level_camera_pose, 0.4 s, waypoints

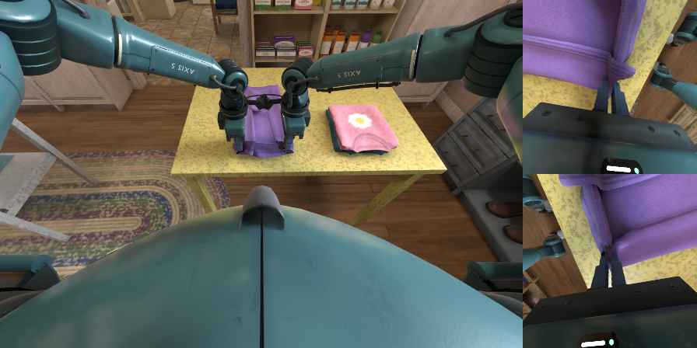R 80 439 409, -1 100 0, -6 0 100, 7. L -68 440 403, -1 100 0, 4 0 -100, 7. Base. Head 0 56. Camera 1280, 0 83 56, 100 0 0
R520610352499600500494500600007 L483610351499600500504500400007 B500500500 E500500

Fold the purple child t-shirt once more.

R520603346498600500495500600005 L483604345500600500503500400006
